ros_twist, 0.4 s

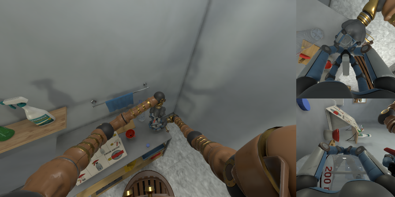R 579 -97 133, -16 99 1, 69 11 71, 4, tips 0 -18 174, 5 -4 173, -4 6 173, -20 2 171. L 588 -160 249, 2 -1 -100, 3 -100 1, 26, tips 0 22 179, 22 0 179, 0 -23 178, -23 0 179. Base. Camera 117 -14 1038, 67 -9 -74, -14 -99 0

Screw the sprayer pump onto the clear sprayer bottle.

right_twist: {linear: {x: 0.000, y: 0.000, z: 0.000}, angular: {x: 0.00, y: 0.00, z: 0.00}}
right_gripper: {position: 0.000}
right_thumb: {thumb_x: 0.000, thumb_y: 0.000, thumb_z: 0.000}
right_index: {index_x: 0.000, index_y: 0.000, index_z: 0.000}
right_middle: {middle_x: 0.000, middle_y: 0.000, middle_z: 0.000}
right_ring: {ring_x: 0.000, ring_y: 0.000, ring_z: 0.000}
left_twist: {linear: {x: 0.008, y: -0.011, z: -0.020}, angular: {x: -0.03, y: -0.02, z: 0.00}}
left_gripper: {position: 0.011}
left_thumb: {thumb_x: 0.000, thumb_y: 0.000, thumb_z: 0.000}
left_index: {index_x: 0.000, index_y: 0.000, index_z: 0.000}
left_middle: {middle_x: 0.000, middle_y: 0.000, middle_z: 0.000}
left_ring: {ring_x: 0.000, ring_y: 0.000, ring_z: 0.000}
cmd_vel: {linear: {x: 0.000, y: 0.000}, angular: {z: 0.000}}
